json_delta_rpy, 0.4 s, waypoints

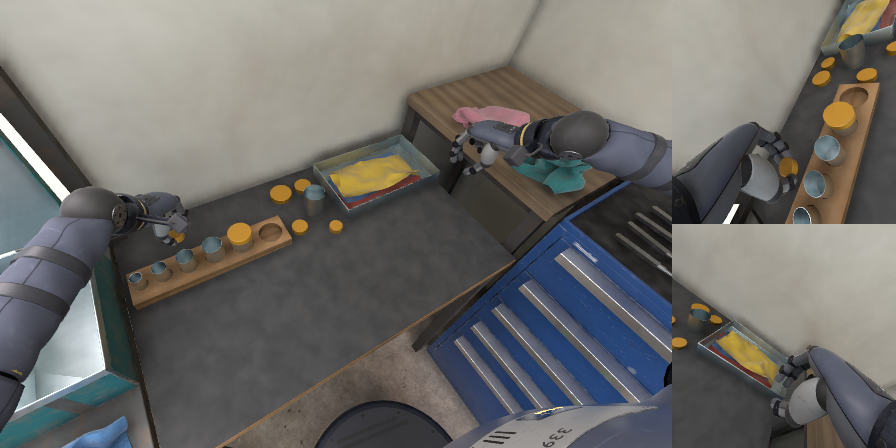R 559 -252 214, 21 4 -98, 96 19 21, 23, tips 15 28 125, 24 66 126, 6 65 125, -10 40 66, -21 39 60. L 623 361 103, 2 3 -100, -91 40 0, 20, tips 15 -29 124, 24 -64 125, 5 -64 126, -10 -42 56, -22 -41 51. Base. Camera 170 213 665, 55 -26 -80, -33 -94 8

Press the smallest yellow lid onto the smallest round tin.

{"right": {"position": {"x": 0.2, "y": 0.2, "z": -0.1}, "rotation": {"roll": 0.0, "pitch": -0.1, "yaw": 0.0}, "grip": 0.24, "thumb": {"thumb_x": -0.5, "thumb_y": -0.5, "thumb_z": -0.4}, "index": {"index_x": 0.0, "index_y": -0.1, "index_z": 0.0}, "middle": {"middle_x": 0.0, "middle_y": -0.1, "middle_z": 0.0}, "ring": {"ring_x": 0.0, "ring_y": 0.1, "ring_z": -0.1}, "little": {"little_x": 0.3, "little_y": -0.1, "little_z": 0.1}}, "left": {"position": {"x": -28.6, "y": 58.0, "z": -7.3}, "rotation": {"roll": 0.0, "pitch": -0.5, "yaw": 0.5}, "grip": 0.05, "thumb": {"thumb_x": 0.8, "thumb_y": -20.0, "thumb_z": -6.1}, "index": {"index_x": -1.2, "index_y": 9.5, "index_z": -2.7}, "middle": {"middle_x": -0.1, "middle_y": 10.7, "middle_z": -4.1}, "ring": {"ring_x": -0.2, "ring_y": -0.2, "ring_z": -0.3}, "little": {"little_x": 0.5, "little_y": 0.0, "little_z": 0.0}}}
